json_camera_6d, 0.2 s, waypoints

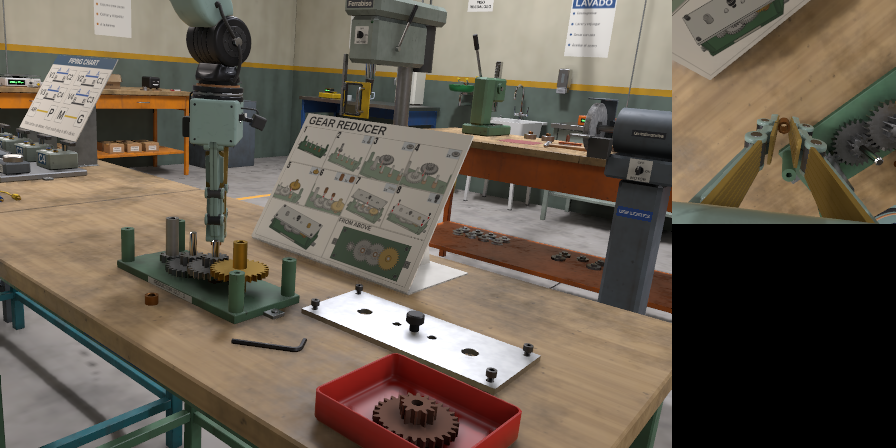R -226 7 1145, -6 97 25, 5 25 -97, 18. Base. Camera 356, 7 -97 -24
{"arm": {"position": [-0.226, 0.007, 1.145], "rotation": [0.997, 0.049, 0.061, 0.047, 0.252, -0.967], "gripper": 0.018}, "base": [0.000, 0.000, 0.000]}

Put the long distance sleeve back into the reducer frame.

{"arm": {"position": [-0.225, -0.004, 1.143], "rotation": [0.997, 0.054, 0.062, 0.047, 0.248, -0.968], "gripper": 0.000}, "base": [0.000, 0.000, 0.000]}
